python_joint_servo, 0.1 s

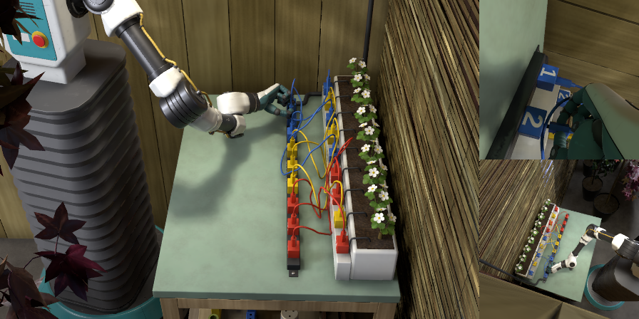R joints -34 44 80 -70 -43 67, 279 -612 72, 10 -92 -38, 99 6 14, 0, tips 15 35 106, 19 56 107, 6 45 63, -10 43 56, -22 42 51. Torso joints 439. Base. Camera -1282 -989 1242, 71 26 -65, 31 -95 -4
arm.servo_j([-0.587, 0.768, 1.403, -1.230, -0.749, 1.177])
arm.gripper.move(0.000)
arm.move_thumb(0.015, 0.035, 0.106)
arm.move_index(0.019, 0.056, 0.107)
arm.move_middle(0.006, 0.045, 0.063)
arm.move_ring(-0.010, 0.043, 0.056)
arm.move_little(-0.022, 0.042, 0.051)
torso.move(0.439)
base.move(0.000, 0.000, 0.000)

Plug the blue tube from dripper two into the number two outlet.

arm.servo_j([-0.587, 0.766, 1.398, -1.234, -0.746, 1.180])
arm.gripper.move(0.001)
arm.move_thumb(0.021, 0.058, 0.092)
arm.move_index(0.024, 0.035, 0.092)
arm.move_middle(0.007, 0.045, 0.063)
arm.move_ring(-0.011, 0.044, 0.055)
arm.move_little(-0.021, 0.042, 0.051)
